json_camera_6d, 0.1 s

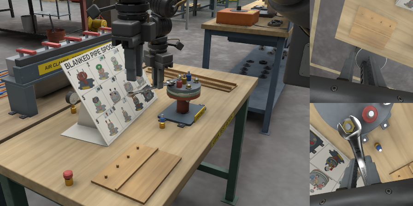R 11 -68 1069, 1 91 42, 60 33 -72, 18. L -45 -67 667, 0 91 42, 36 -40 85, 24. Base. Camera 541, 0 -91 -42
{"right": {"position": [0.011, -0.068, 1.069], "rotation": [0.797, -0.259, 0.546, 0.605, 0.333, -0.724], "gripper": 0.018}, "left": {"position": [-0.045, -0.067, 0.667], "rotation": [-0.935, -0.150, 0.322, 0.356, -0.395, 0.847], "gripper": 0.024}, "base": [0.000, 0.000, 0.000]}

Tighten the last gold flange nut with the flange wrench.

{"right": {"position": [0.011, -0.067, 1.068], "rotation": [0.780, -0.268, 0.565, 0.625, 0.326, -0.709], "gripper": 0.000}, "left": {"position": [-0.046, -0.067, 0.668], "rotation": [-0.935, -0.150, 0.322, 0.356, -0.395, 0.847], "gripper": 0.024}, "base": [0.000, 0.000, 0.000]}
